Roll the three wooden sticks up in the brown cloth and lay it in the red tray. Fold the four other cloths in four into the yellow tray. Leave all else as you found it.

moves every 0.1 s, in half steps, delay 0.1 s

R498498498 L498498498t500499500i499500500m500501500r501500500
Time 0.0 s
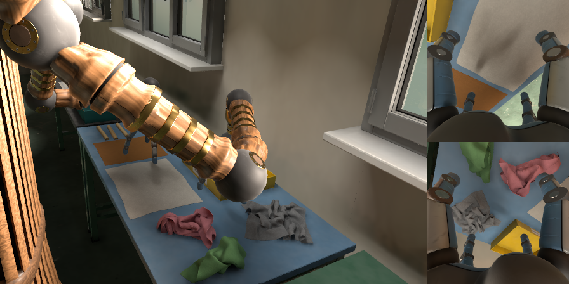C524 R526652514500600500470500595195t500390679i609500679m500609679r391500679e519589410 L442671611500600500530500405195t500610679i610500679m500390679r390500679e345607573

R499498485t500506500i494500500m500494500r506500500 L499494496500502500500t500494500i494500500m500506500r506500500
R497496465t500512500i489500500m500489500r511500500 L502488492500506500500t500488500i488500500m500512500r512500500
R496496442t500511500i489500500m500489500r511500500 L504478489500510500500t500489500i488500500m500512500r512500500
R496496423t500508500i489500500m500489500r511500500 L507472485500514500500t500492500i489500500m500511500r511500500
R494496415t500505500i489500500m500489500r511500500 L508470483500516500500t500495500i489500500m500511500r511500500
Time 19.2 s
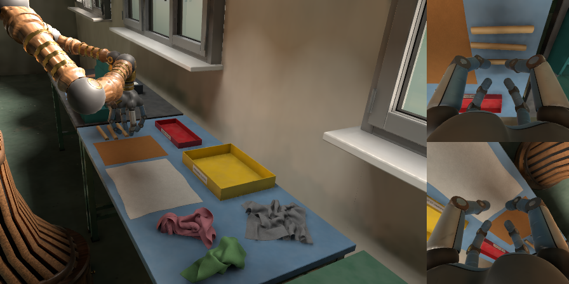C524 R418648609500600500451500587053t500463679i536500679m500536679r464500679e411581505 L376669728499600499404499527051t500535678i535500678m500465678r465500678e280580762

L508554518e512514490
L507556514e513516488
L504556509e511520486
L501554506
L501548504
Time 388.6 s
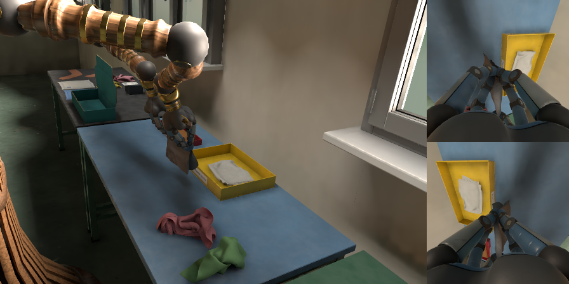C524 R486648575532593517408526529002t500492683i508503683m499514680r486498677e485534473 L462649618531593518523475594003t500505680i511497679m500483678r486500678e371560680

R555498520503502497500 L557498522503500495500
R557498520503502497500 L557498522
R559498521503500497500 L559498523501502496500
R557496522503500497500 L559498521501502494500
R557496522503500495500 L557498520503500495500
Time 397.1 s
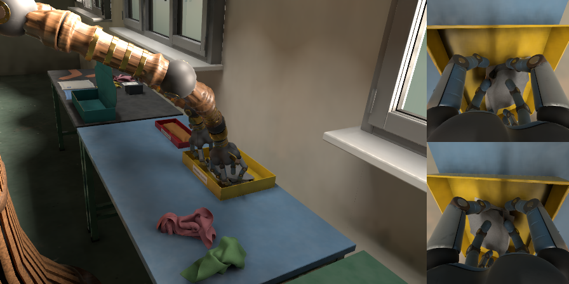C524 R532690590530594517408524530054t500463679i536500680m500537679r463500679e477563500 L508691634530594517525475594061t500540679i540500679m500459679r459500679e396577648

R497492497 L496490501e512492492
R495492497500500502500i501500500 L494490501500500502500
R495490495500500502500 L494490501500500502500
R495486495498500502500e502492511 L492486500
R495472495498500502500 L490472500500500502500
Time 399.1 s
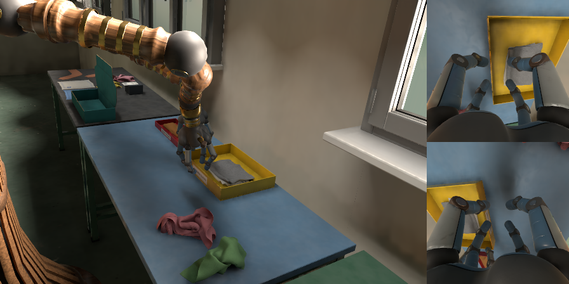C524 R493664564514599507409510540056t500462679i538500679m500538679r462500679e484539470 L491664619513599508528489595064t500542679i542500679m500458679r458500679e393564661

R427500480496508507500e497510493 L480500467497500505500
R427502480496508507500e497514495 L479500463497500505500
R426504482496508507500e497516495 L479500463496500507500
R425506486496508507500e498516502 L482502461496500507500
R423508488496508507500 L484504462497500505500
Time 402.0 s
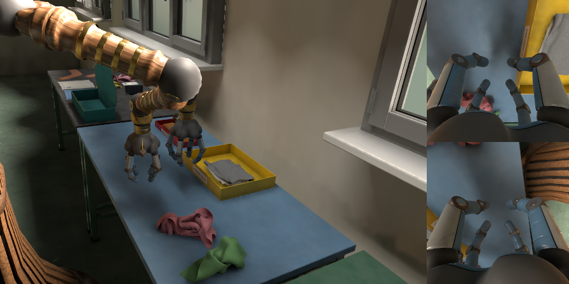C524 R444671549500600500418500557056t500462679i538500679m500538679r462500679e482555465 L482668585501600500528499596064t500542679i542500679m500458679r458500679e401569645

L499498496500500502500 B494460500
B493455499
B492451499
B492447500
B492444500
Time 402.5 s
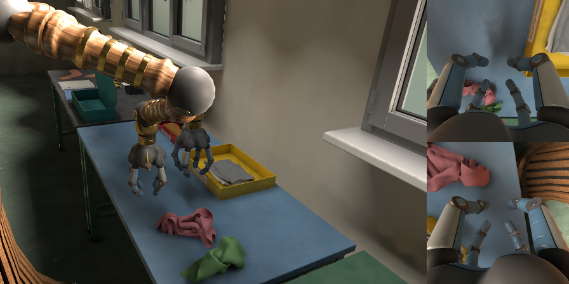C524 R453671525500600500418500557056t500462679i538500679m500538679r462500679e490555442 L491668561500600500528500596064t500542679i542500679m500458679r458500679e409569623

B492441499
B491440499
B491439499
B491440499
B491441500
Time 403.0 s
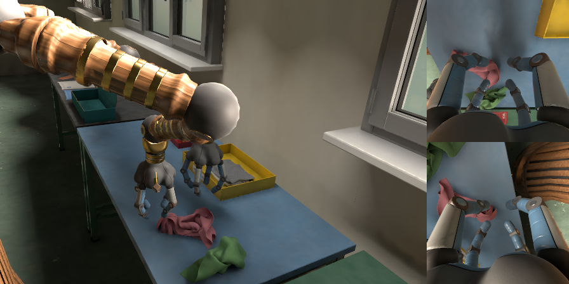C524 R464671496500600500418500557056t500462679i538500679m500538679r462500679e501555410 L502668531500600500529500596064t500542679i542500679m500458679r458500679e421569591

B492443500
B492446500
B492450499
B493454499
B494459500
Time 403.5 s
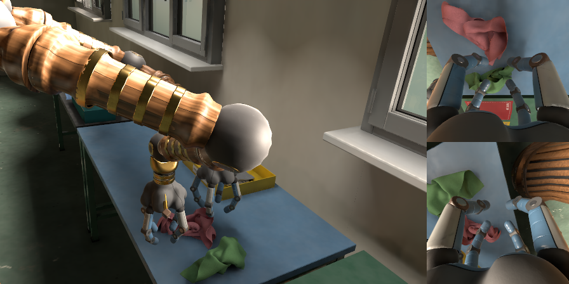C524 R475671463500600500418500557056t500462679i538500679m500538679r462500679e512555380 L513668499499600500529500596064t500542679i542500679m500458679r458500679e431569561

B495465500
B496471499
B497477499
B498484500
B499492500
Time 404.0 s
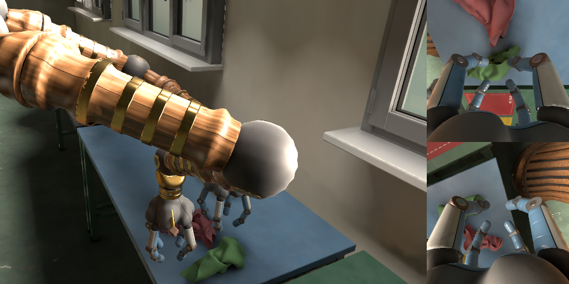C524 R481671447500600500418500557056t500462679i538500679m500538679r462500679e518555363 L519668483499600500529500596064t500542679i542500679m500458679r458500679e438569544

hold
hold
hold
hold
hold
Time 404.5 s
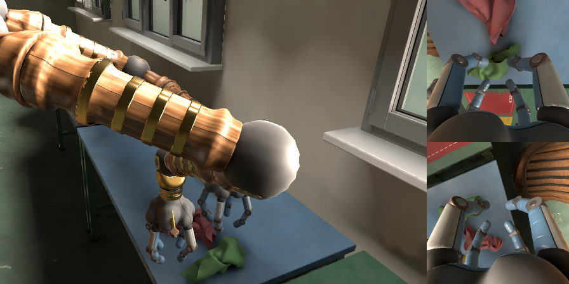C524 R481671447500600500418500557056t500462679i538500679m500538679r462500679e519555361 L519668482500600500529500596064t500542679i542500679m500458679r458500679e438569542

hold
hold
hold
hold
L496508507
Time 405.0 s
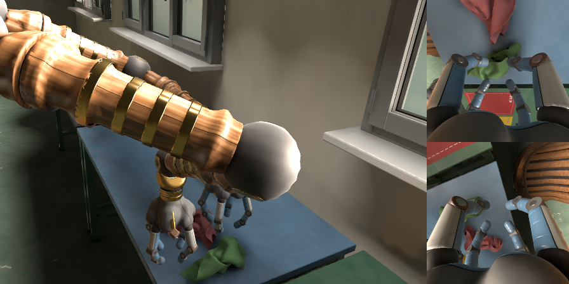C524 R481671446500600500418500557056t500462679i538500679m500538679r462500679e519555360 L519668482500600500529500596064t500542679i542500679m500458679r458500679e439569541

L495522513
L494534517
L494540517
L495544513
L498544510500498498500
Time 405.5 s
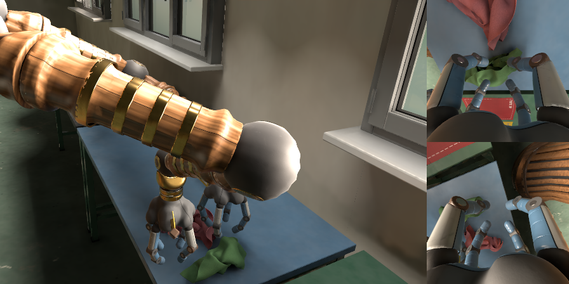C524 R481671446500600500418500557056t500462679i538500679m500538679r462500679e519555360 L519677485499600500529500596064t500542679i542500679m500458679r458500679e437573541

L497542505
L497536503e501512484
L496526501
L496516499
L498508500
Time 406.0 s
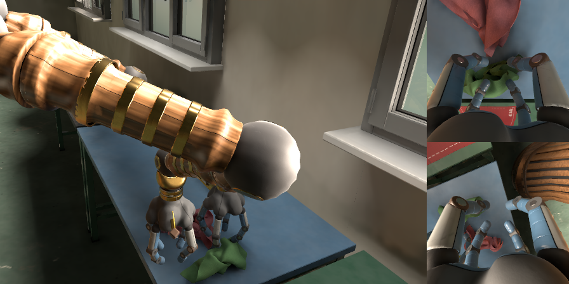C524 R481671446500600500418500557056t500462679i538500679m500538679r462500679e519555360 L519687486500600500528500596064t500542679i542500679m500458679r458500679e436577538

hold
hold
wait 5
L498498498t500495500i494500500m500506500r506500500
L501498496
L501498494t500495500i494500500m500506500r506500500
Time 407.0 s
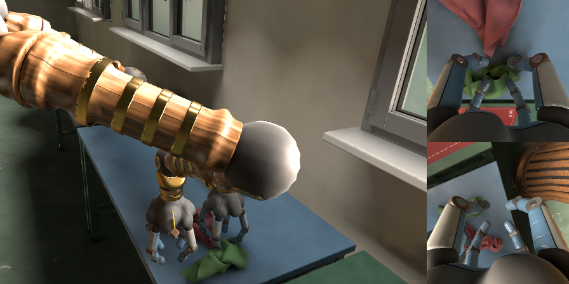C524 R481671446500600500418500557056t500462679i538500679m500538679r462500679e519555360 L519688486500600500528500596062t500541679i541500679m500459679r459500679e436578537

L499498496t500495500i494500500m500506500r506500500
L499498496t500495500i494500500m500506500r506500500
L499498496t500495500i494500500m500506500r506500500
L499498496t500495500i494500500m500506500r506500500
L499500496t500495500i494500500m500506500r506500500
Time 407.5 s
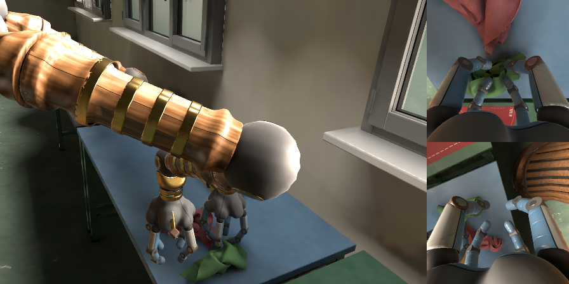C524 R481671446500600500418500557056t500462679i538500679m500538679r462500679e519555360 L520688484500600500528500596043t500532679i531500679m500469679r469500679e437578536

L501500496t500495500i494500499m500507499r506500499
L501498496t500495500i494500499m500507499r506500499
L499496496t500495500i494500500m500506500r506500500
L499498496t500495500i495500500m500505500r505500500
L499498496t500495500i495500500m500506500r505500500
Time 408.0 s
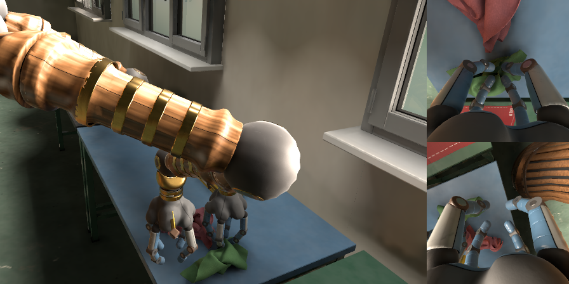C524 R481671446500600500418500557056t500462679i538500679m500538679r462500679e519555360 L520688483500600500528500596026t500524679i522500679m500478679r477500679e438578534

L499498496t500495500i494500500m500506500r506500500
L499498496t500495500i495500500m500506500r506500500
L499498496t500495500i494500500m500507500r506500500
L498498498t500495500i494500500m500507499r507500499
L498498500t500495500i494500500m500508499r507499499
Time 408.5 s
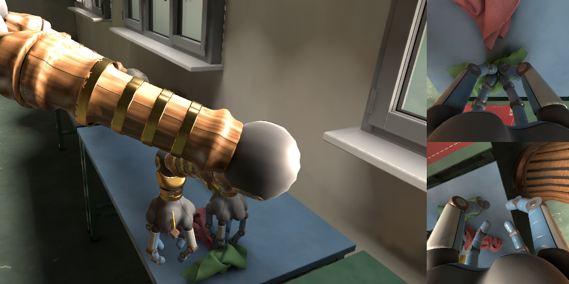C524 R481671446500600500418500557056t500462679i538500679m500538679r462500679e519555360 L521688482500600500528500596011t500516679i515500679m500485680r485501680e439578533

Lt500494500i493500499m499509499r508499499
Lt500494500i492500501m499510500r509498500
Lt500492499i491500500m499506498r507498499
Lt500490499i494500498m499505495r505498496
Lt500492497i489501496m499512495r513498496
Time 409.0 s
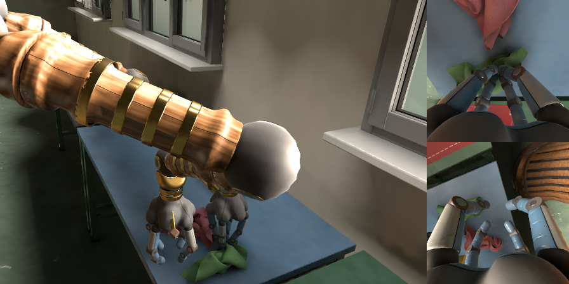C524 R481671446500600500418500557056t500462679i538500679m500538679r462500679e519555360 L521688482500600500528500596004t500512682i511499684m501488684r487502684e439578533

Lt500490494i483502493m499519493r518498494
Lt500488492i478502490m499525490r523499491
Li479501489r523499489
hold
R498500502 L498496502m499523489
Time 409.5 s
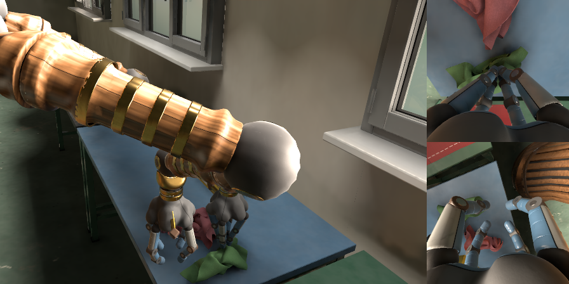C524 R481671446500600500418500557056t500462679i538500679m500538679r462500679e519555360 L521688482500600500528500596002t500510682i509500683m501488684r488502684e439578533

R501506504 L498490502
R504516509 L500482502
R507524514 L503474505
R509530516500498500500 L507470508
R511532517 L510474508
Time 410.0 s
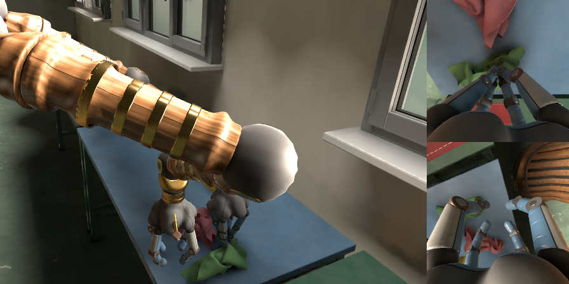C524 R483674448500600500418500557056t500462679i538500679m500538679r462500679e518557362 L522684482500600500528500596002t500510682i509500683m501488684r488502684e439577534

R513532517 L513478507
R513532517 L516480510e513484495
R511530517 L519482514e514484493
R511526517 L519484516e513488488
R509522514 L517488514
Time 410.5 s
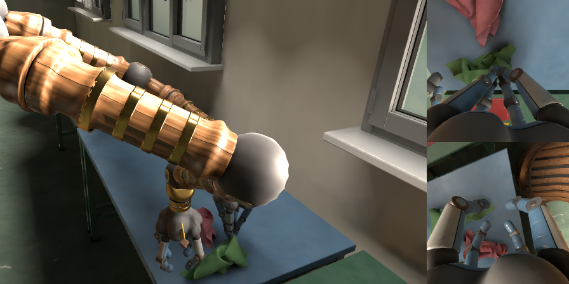C524 R487684453499600500418500557056t500462679i538500679m500538679r462500679e517562367 L527679485500600500528500596002t500510682i509500683m501488684r488502684e441573534

R506518511 L516492512
R504512509 L511496506
L503496505
hold
hold
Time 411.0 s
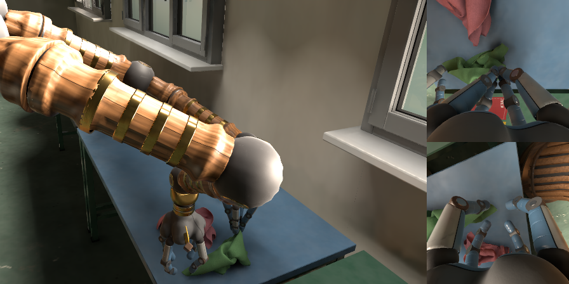C524 R489688456500600500418500557056t500462679i538500679m500538679r462500679e516565370 L531677487500600500528500596002t500510682i509500683m501488684r488502684e443572533

hold
hold
R498506500
R500516500
R500522498
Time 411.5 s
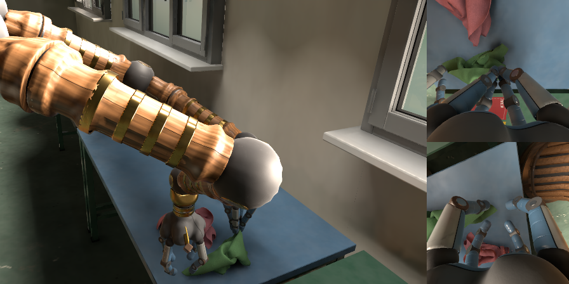C524 R489689455500600500418500557056t500462679i538500679m500538679r462500679e516565370 L531677487500600500528500596002t500510682i509500683m501488684r488502684e443572533

R500526498
R500526498
R500522498
R500516500
R498510500
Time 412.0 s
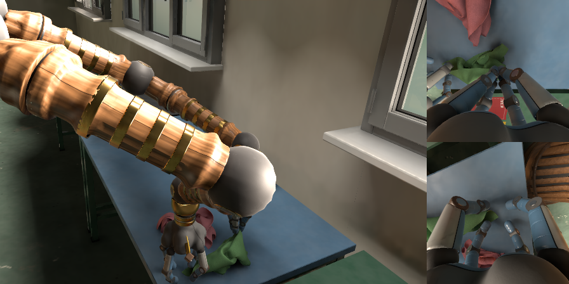C524 R490696455500600500418500557056t500462679i538500679m500538679r462500679e514569371 L531677487500600500528500596002t500510682i509500683m501488684r488502684e443572533

R498504500
hold
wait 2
R498502502
R498504502
hold
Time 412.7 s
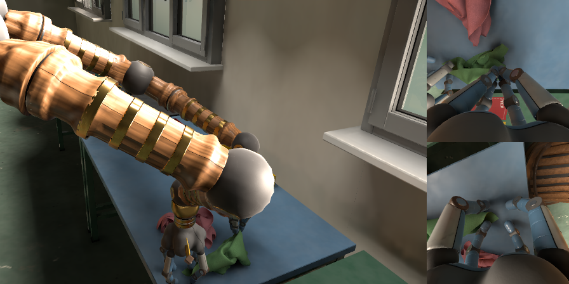C524 R490698455500600500418500557056t500462679i538500679m500538679r462500679e513570371 L531677487500600500528500596002t500510682i509500683m501488684r488502684e443572533

R498498500
R498500500
hold
hold
R498502500
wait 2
Rt500505500i495500500m500495500r504500501
R500502500
R502502500t500505500i495500500m500495500r504500500
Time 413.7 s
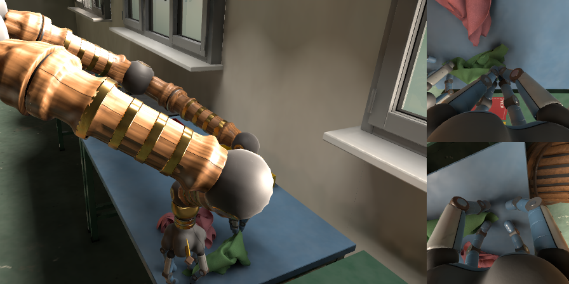C524 R490698455500600500418500557051t500465679i536500679m500536679r464500679e513571371 L531677487500600500528500596002t500510682i509500683m501488684r488502684e443572533

R502502500t500505500i495500500m500495500r504500500
R502502500t500505500i495500500m500495500r504500500
R502502500t500505500i495500500m500495500r504500501
R502502502t500505500i495500500m500495500r504500501
R502502502t500505500i495500500m500495500r504500501
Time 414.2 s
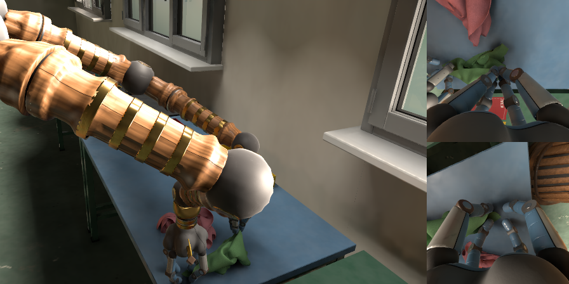C524 R491698455500600500418500557036t500473679i528500679m500528679r472501678e513570371 L531677487500600500528500596002t500510682i509500683m501488684r488502684e443572533

R502502500t500505500i495500500m500495500r504499501
Rt500505500i495500500m500495500r504499500
R502502500t500505500i495500500m500495500r504499500
R502502500t500505500i495500500m500495500r504500501
R502502500t500505500i495500500m500495500r504500501
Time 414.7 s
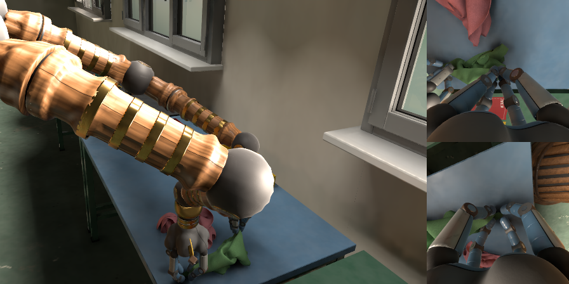C524 R492698456500600500417500557020t500481679i521500679m500521679r479500678e513570371 L531677487500600500528500596002t500510682i509500683m501488684r488502684e443572533

R502502500t500505500i495500500m500495500r504500501
R502502500t500505500i495500500m500494500r504500501
Rt500505500i495500500m500494500r504499501
Rt500505500i494500500m500494500r505499501
Rt500506500i494500500m500494500r500499500
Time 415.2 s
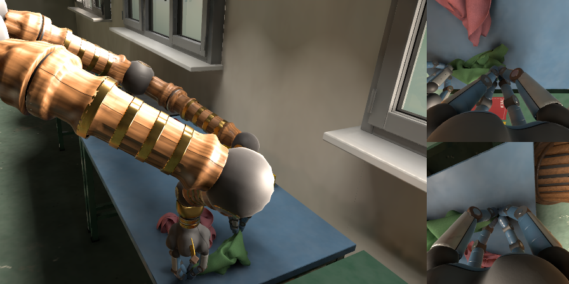C524 R493698456500600500418500557007t500488680i514500679m500514680r486501679e514570371 L531677487500600500528500596002t500510682i509500683m501488684r488502684e443572533

Rt500507499i493500499m500493499
Rt500503498i491500500m500491500
R496504499i491500500m500491500r501498499
Rt500506498i491500499m500491499r503498499
Rt500511496i491501493m502491493r508499496
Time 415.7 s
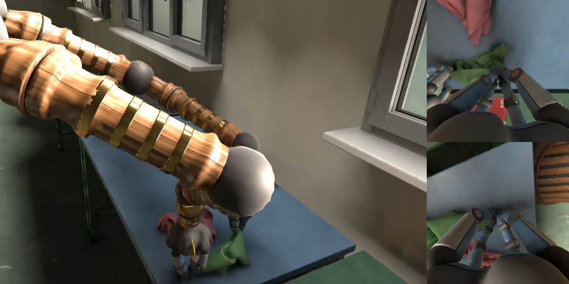C524 R493697456500600500418500557002t500487681i509499683m498509683r484500680e514570371 L531677487500600500528500596002t500510682i509500683m501488684r488502684e443572533

Rt500514493i487501489m502486489r512500493
Rt500515492i484501488m503483490r515500492
Ri484500490r514499493
hold
R498498500
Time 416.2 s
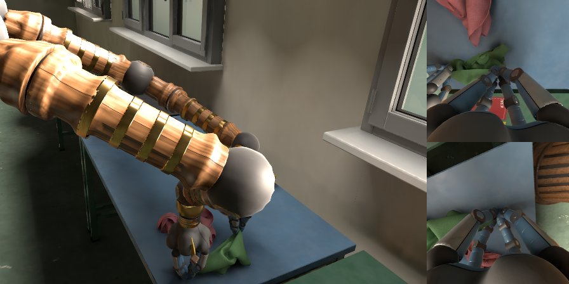C524 R493698456500600500418500557000t500489682i510500681m498508682r485501679e514570371 L531677487500600500528500596002t500510682i509500683m501488684r488502684e443572533

R496486499500500498500 L500494502500502498500
R496470501 L500490502500504498500
R496454501501500496500 L497484503500504498500
R494448501 L497482503500504498500
R493448503500500498500 L499480504501504496500
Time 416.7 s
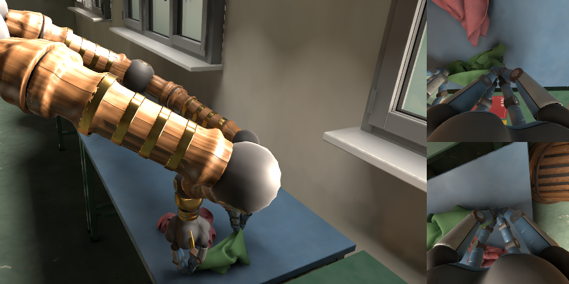C524 R493690456502600501417501557000t500489681i510500681m498508682r486501679e515567369 L531675488501600501531499595002t500510682i509500683m501488684r488502684e443571534

R495448505500500498500 L501480504501504496500
R495448505501500496500 L501478506502504498500
R495448505501498496500e513468505 L501476506502506498500
R494448507501498496500 L501472504503506497500e505484507
R494448509501498496500 L501468506503506495500e504480511
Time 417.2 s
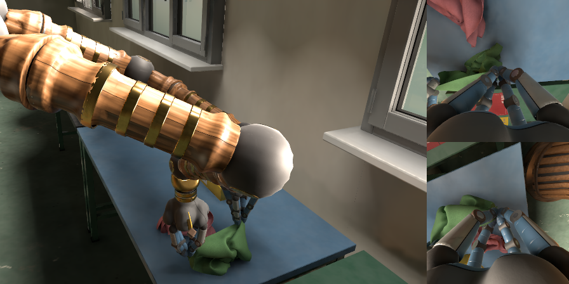C524 R492676457505600502417503556000t500489681i510500681m498508682r486501679e518559368 L532669489504600502535496594002t500510682i509500683m501488684r488502684e442568537

R494450511501496496500 L501466506503508495500e502482511
R491450512501496496500 L501466506503508497500e502484509
R491448514503498495500 L501462506503506497500e502482509
R491454514503498497500 L501462506501506496500e502482511
R493458513501496496500 L503464507501506496500
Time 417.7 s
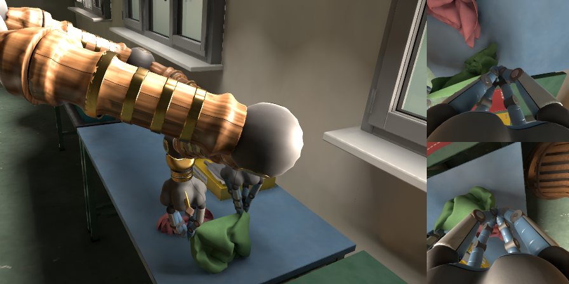C524 R491661460509599505416505554000t500489681i510500681m498508682r486501679e521550368 L533659491509600505541492591002t500510682i509499683m501488684r488502684e442563542

R494466511 L501470506502504498500
R494476509500498498500 L499478506502504498500
R497486505 L500486502
hold
R496498499 L498496500
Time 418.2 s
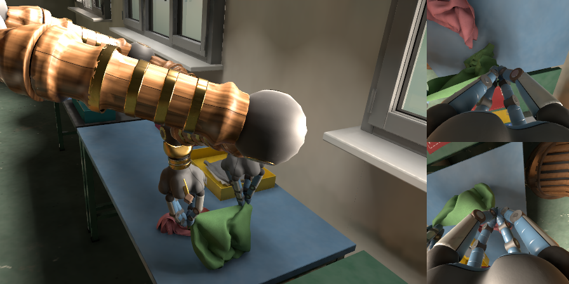C524 R490655463511599506415506552000t500489681i510500681m497508682r486501679e522546370 L534653492511599506544490589002t500510682i509499683m501488684r488502684e442559544

R496498499
L498498502
hold
hold
L498500502
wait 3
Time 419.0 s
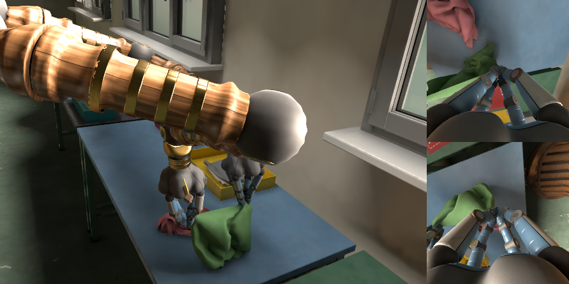C524 R490655463511599506415506552000t500489681i510500681m497508682r485501679e522546370 L534654492510599506544490589002t500510682i509499683m501488684r488502684e442559544

hold
R496482499500500498500 L498482502500500498500
R496464501501500496500 L498464502501500496500
R495448505503498495500 L496448501503500495500
R492436507503496495500 L496440501503500495500e504470511
R492432507502496492500 L498434502504500493500e503464513
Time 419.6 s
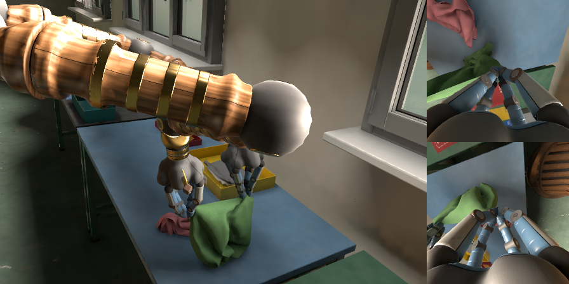C524 R490646463514599508415508551000t500489681i510500681m497508682r485501680e523543370 L534645492513599507544488589002t500510682i509499683m501488684r488502684e441556547

R492432509502498492500 L495434503504500493500e501466515
R494432509501498494500 L495436505503500495500
R494432511503496495500 L497434503503500495500
R494434511504496493500e504454509 L497432503503500495500
R492434509502498492500 L495434503503500495500
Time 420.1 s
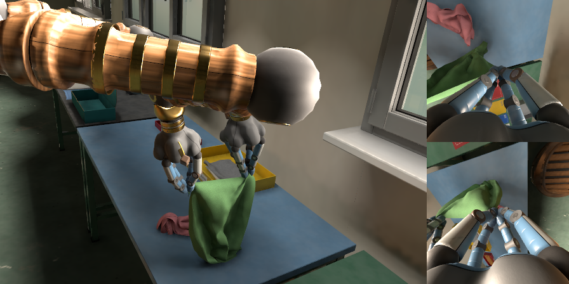C524 R489627466520597511414512549000t500489682i510500681m497508682r485501680e524531371 L534627493520597510543482588002t500510682i509499683m501488684r488502684e440546552

R490432510501498494500 L495434505503500495500
R489432512503498495500 L493434505503500495500e500462510
R489434512503498495500 L492434507503500495500
R489434512501498494500 L492434509503500495500
R489434512501500494500 L492432510503500495500
